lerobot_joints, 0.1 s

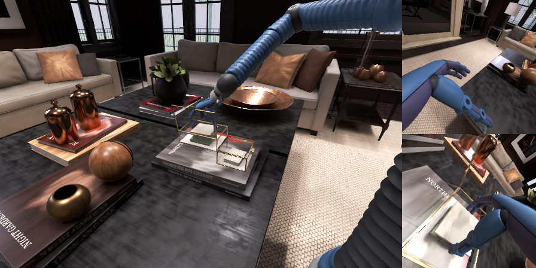R joints 19 90 -41 112 34 -55 91, 554 -676 586, -1 0 -100, 74 -67 -1, 95, tips 15 -15 141, 24 94 142, 6 94 142, -9 35 58. L joints 27 15 -14 119 34 -74 65, 715 67 748, 12 -80 -58, -96 -25 14, 116, tips 15 27 139, 23 -111 142, 6 -111 142, -11 -111 137. Torso joints 222. Camera 804 132 1020, -24 -84 -48, -96 28 0
{"right_j1.pos": 19.2, "right_j2.pos": 89.6, "right_j3.pos": -40.7, "right_j4.pos": 112.2, "right_j5.pos": 33.9, "right_j6.pos": -54.7, "right_j7.pos": 91.0, "right_grip.pos": 81, "right_thumb_x.pos": 14.9, "right_thumb_y.pos": -15.3, "right_thumb_z.pos": 141.0, "right_index_x.pos": 23.8, "right_index_y.pos": 94.3, "right_index_z.pos": 142.0, "right_middle_x.pos": 5.7, "right_middle_y.pos": 94.3, "right_middle_z.pos": 141.6, "right_ring_x.pos": -8.6, "right_ring_y.pos": 35.4, "right_ring_z.pos": 58.0, "left_j1.pos": 27.1, "left_j2.pos": 15.5, "left_j3.pos": -13.9, "left_j4.pos": 118.6, "left_j5.pos": 33.9, "left_j6.pos": -73.8, "left_j7.pos": 65.1, "left_grip.pos": 100, "left_thumb_x.pos": 15.1, "left_thumb_y.pos": 26.8, "left_thumb_z.pos": 138.8, "left_index_x.pos": 23.1, "left_index_y.pos": -110.8, "left_index_z.pos": 142.2, "left_middle_x.pos": 6.0, "left_middle_y.pos": -110.8, "left_middle_z.pos": 142.1, "left_ring_x.pos": -10.6, "left_ring_y.pos": -111.5, "left_ring_z.pos": 137.5, "t1.pos": 221.8}

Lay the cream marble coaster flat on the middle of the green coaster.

{"right_j1.pos": 18.7, "right_j2.pos": 88.0, "right_j3.pos": -41.0, "right_j4.pos": 111.1, "right_j5.pos": 32.1, "right_j6.pos": -54.5, "right_j7.pos": 91.4, "right_grip.pos": 69, "right_thumb_x.pos": 15.7, "right_thumb_y.pos": 5.7, "right_thumb_z.pos": 144.0, "right_index_x.pos": 22.7, "right_index_y.pos": 83.5, "right_index_z.pos": 142.1, "right_middle_x.pos": 6.0, "right_middle_y.pos": 83.6, "right_middle_z.pos": 140.7, "right_ring_x.pos": -8.6, "right_ring_y.pos": 35.5, "right_ring_z.pos": 58.0, "left_j1.pos": 27.1, "left_j2.pos": 15.5, "left_j3.pos": -13.9, "left_j4.pos": 118.7, "left_j5.pos": 34.0, "left_j6.pos": -73.7, "left_j7.pos": 65.1, "left_grip.pos": 100, "left_thumb_x.pos": 15.1, "left_thumb_y.pos": 26.8, "left_thumb_z.pos": 138.8, "left_index_x.pos": 23.1, "left_index_y.pos": -110.8, "left_index_z.pos": 142.2, "left_middle_x.pos": 6.0, "left_middle_y.pos": -110.8, "left_middle_z.pos": 142.1, "left_ring_x.pos": -10.6, "left_ring_y.pos": -111.5, "left_ring_z.pos": 137.5, "t1.pos": 221.9}
